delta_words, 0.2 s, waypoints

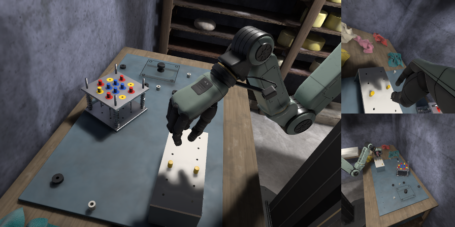R 87 412 385, -7 100 -4, -88 -9 -47, 9, tips 19 36 149, 21 76 151, 8 52 89, -13 48 79. Base. Camera 1493, 8 66 75, 99 -12 0

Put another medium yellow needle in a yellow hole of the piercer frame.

R right 28 down 10 near 26 ccw 4 close 1t500500500i499500500m500500500r500500500 B500500500
